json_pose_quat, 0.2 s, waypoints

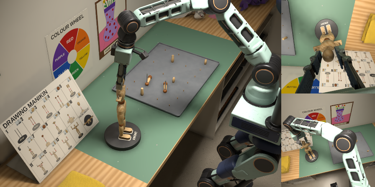R 524 342 337, 12 5 -99, -35 94 0, 43. Base. Camera -173 1364 1339, 38 -65 -65, -86 -51 0
{"arm": {"position": [0.524, 0.342, 0.337], "rotation": [0.064, -0.176, 0.982, 0.012], "gripper": 0.043}, "base": [0.000, 0.000, 0.000]}

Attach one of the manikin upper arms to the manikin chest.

{"arm": {"position": [0.504, 0.333, 0.343], "rotation": [0.064, -0.176, 0.982, 0.011]}}
